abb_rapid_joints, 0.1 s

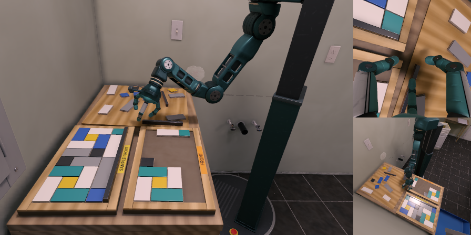R joints -44 23 104 26 -94 112, 427 357 88, 38 8 -92, 38 -92 8, 67, tips 0 -42 152, 36 21 152, -36 21 152. Torso joints 663. Base. Camera -156 1027 565, 45 -75 -49, -84 -54 6
MoveAbsJ [-43.7,23.0,103.8,26.1,-93.8,111.6], vmax, fine, tool0;
g_MoveTo 67.2;
Set_thumb [0.0,-42.1,152.3];
Set_index [36.1,20.8,152.1];
Set_middle [-36.3,21.0,152.3];
Set_torso [663.0];
Set_base [0.0,0.0,0.0];

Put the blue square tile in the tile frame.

MoveAbsJ [-38.0,24.4,101.1,25.0,-93.3,106.2], vmax, fine, tool0;
g_MoveTo 67.5;
Set_thumb [0.0,-42.2,152.3];
Set_index [36.4,20.8,152.1];
Set_middle [-36.9,20.6,152.3];
Set_base [-0.1,0.0,0.0];
